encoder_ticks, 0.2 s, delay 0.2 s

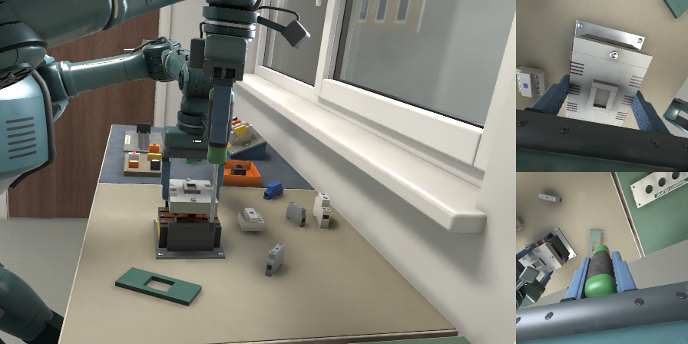R joints 134 46 -105 88 120 -108 -129, 437 -261 271, 0 1 -100, -14 -99 -1, 29. L joints 107 8 -95 89 107 -88 -5, 417 -40 98, 0 0 -100, -100 -8 0, 84. Torso joints 244. Base. Camera 377 -850 402, 19 94 -29, 98 -16 12
3577,2575,850,3050,3414,819,577,29,3270,2137,970,3062,3266,1043,1990,84,244,0,0,2048

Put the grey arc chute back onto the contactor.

3578,2574,850,3048,3415,817,577,0,3268,2140,970,3065,3262,1045,1991,74,244,0,0,2048
